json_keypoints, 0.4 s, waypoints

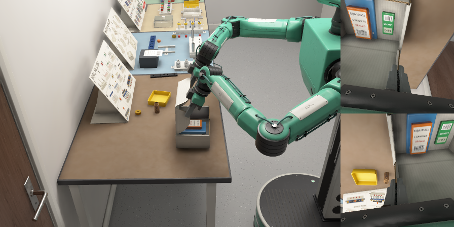R 671 -55 184, 45 1 -89, -5 100 -1, 2. L 674 160 185, 45 -3 -89, 8 100 1, 2. Base. Camera 657 1409 1075, 6 -81 -58, -100 -4 -5
{"right": {"points": [616.6, -56.9, 291.2, 671.1, -66.5, 184.1, 670.0, -44.5, 183.9]}, "left": {"points": [620.7, 164.2, 292.4, 675.2, 171.4, 185.1, 673.4, 149.5, 185.0]}, "base": [0.0, 0.0, 0.000]}

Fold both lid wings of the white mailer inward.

{"right": {"points": [616.7, -46.0, 290.2, 669.9, -59.9, 183.1, 670.9, -39.9, 182.8]}, "left": {"points": [619.8, 154.4, 293.0, 673.4, 165.1, 185.7, 673.6, 144.8, 185.7]}, "base": [-0.3, 0.2, 0.001]}
